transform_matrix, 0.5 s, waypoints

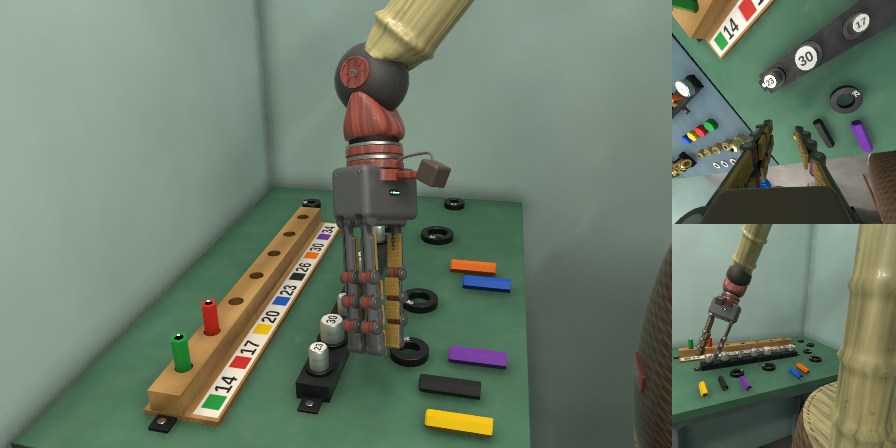R 526 231 892, -11 41 -90, -49 -81 -31, 35. Camera 419 789 1268, 24 -88 -40, -97 -25 -3
matrix: 0.864 -0.491 -0.114 0.526 -0.408 -0.814 0.412 0.231 -0.296 -0.309 -0.904 0.892; gripper: 0.035

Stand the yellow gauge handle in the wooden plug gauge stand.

matrix: 0.987 -0.091 0.132 0.424 -0.100 -0.993 0.066 0.263 0.125 -0.078 -0.989 0.882
